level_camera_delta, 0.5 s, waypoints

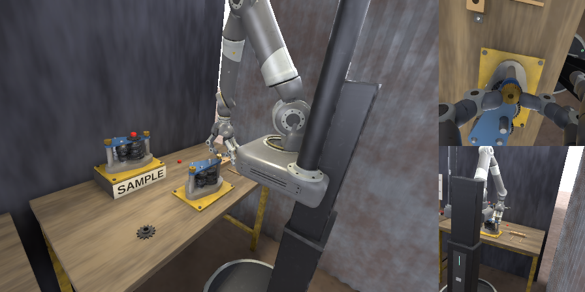R 41 416 914, 0 100 0, 86 0 -51, 21, tips 0 -25 158, 30 95 176, 0 20 160, -30 95 176. Base. Camera 589, 3 37 93, 100 -9 0

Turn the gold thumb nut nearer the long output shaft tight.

R500500502499479499507t500497500i500500500m500503500r500500500 B500500500
